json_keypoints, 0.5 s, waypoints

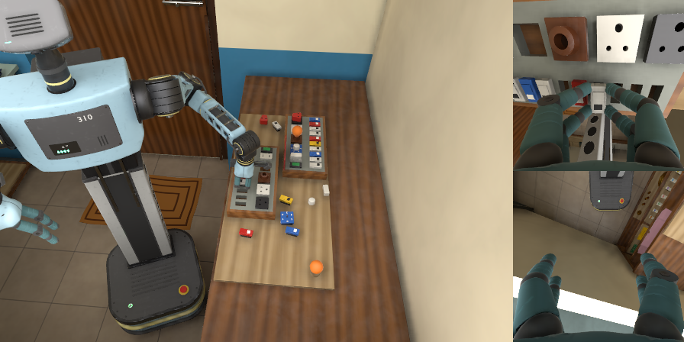R 379 -130 427, 0 0 -100, 0 100 0, 112, tips 19 -66 131, 19 66 131, -19 66 131, -19 -66 131. L 93 442 77, -13 -3 -99, 92 -39 -11, 15, tips 19 15 129, 19 -16 130, -19 -16 130, -19 15 130. Base. Camera 926 226 1132, -62 20 -76, 30 95 0
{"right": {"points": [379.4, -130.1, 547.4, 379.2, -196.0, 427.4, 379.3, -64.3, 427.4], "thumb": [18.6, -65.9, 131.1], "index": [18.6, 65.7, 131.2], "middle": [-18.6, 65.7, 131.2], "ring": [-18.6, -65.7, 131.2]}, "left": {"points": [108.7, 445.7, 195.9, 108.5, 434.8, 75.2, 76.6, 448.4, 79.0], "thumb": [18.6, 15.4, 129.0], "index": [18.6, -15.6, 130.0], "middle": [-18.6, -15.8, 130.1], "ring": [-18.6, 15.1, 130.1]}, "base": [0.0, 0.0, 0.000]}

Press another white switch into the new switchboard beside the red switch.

{"right": {"thumb": [18.6, -65.8, 131.2]}, "left": {"points": [92.0, 442.3, 193.9, 99.9, 436.8, 73.9, 81.4, 444.6, 74.0], "thumb": [18.6, -10.6, 115.0], "index": [18.6, 25.7, 99.3], "middle": [-18.6, 27.1, 96.1], "ring": [-18.6, -27.3, 97.7]}}
